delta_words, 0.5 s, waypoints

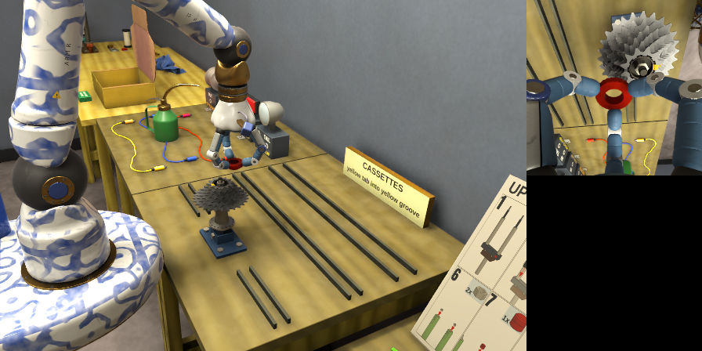R -57 419 852, 0 100 0, -99 0 16, 34, tips 0 -26 132, 22 12 132, -21 13 132. Base. Camera 603, 1 46 89, 100 -2 0

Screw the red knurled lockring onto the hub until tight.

R left 20 down 1 near 23 ccw 20 close 15t500506497i491495495m508495495 B500500500
